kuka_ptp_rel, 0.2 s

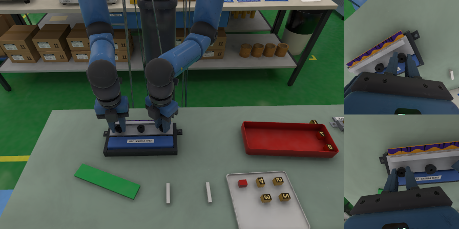R joints -15 2 102 0 -104 9, 436 -117 65, 0 0 -100, -11 99 0, 23. L joints -28 6 97 0 -103 -11, 431 33 65, 0 0 -100, 62 78 0, 23. Torso joints 743. Base. Camera 889 68 631, -67 0 -74, 0 100 0

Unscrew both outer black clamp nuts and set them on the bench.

R: PTP_REL {A1 -0.21, A2 0.19, A3 -0.40, A4 -0.30, A5 -0.07, A6 -25.61}
R: GRIP(0.0)
L: PTP_REL {A1 -0.05, A2 0.11, A3 -0.13, A4 -0.05, A5 -0.10, A6 25.66}
L: GRIP(0.0)
